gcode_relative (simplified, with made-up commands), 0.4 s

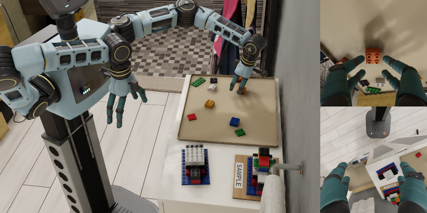R 338 -84 285, 0 0 -100, 0 100 0, 112, tips 19 -66 131, 19 66 131, -19 66 131, -19 -66 131. L 457 478 34, -26 -3 -97, 13 -99 0, 38, tips 19 27 131, 19 -27 131, -19 -27 131, -19 27 131. Base. Camera 984 -759 1062, -47 61 -64, 83 55 -8

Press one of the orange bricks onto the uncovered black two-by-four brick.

T2 G91 G1 X0.0 Y0.1 Z-1.4 A0.0 B0.0 C0.0 S24.4
T2 M100 (thumb) 0.0 -5.6 0.0
T2 M100 (index) 0.0 5.0 0.0
T2 M100 (middle) 0.0 5.1 -0.1
T2 M100 (ring) 0.0 -6.4 -0.1
